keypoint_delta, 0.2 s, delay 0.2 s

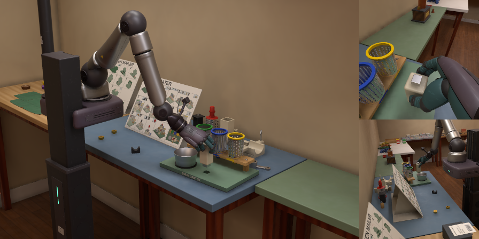R 107 749 1834, 39 82 42, 74 -1 -67, 36, tips 15 20 124, 24 71 125, 6 72 126, -10 43 56, -22 42 51. Base. Camera 1759, 0 32 95, 100 0 0

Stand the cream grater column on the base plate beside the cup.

R500514495512499492490500511t502526493i499487497m499487496r500499501l500500500 B500500500
